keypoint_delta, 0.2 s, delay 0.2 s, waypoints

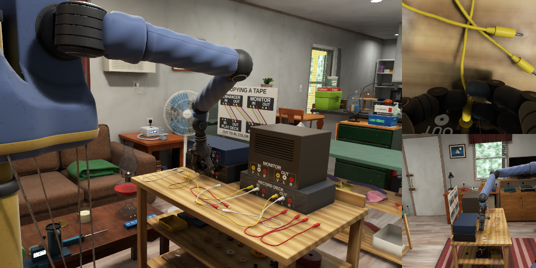R 26 493 1584, 10 99 7, -65 1 76, 0, tips 0 -13 158, 15 5 159, -15 13 160. Base. Camera 1319, 1 18 98, 100 -3 0

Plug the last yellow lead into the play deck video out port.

R511498509501500500501500500t500512493i500491495m500490495 B500500500
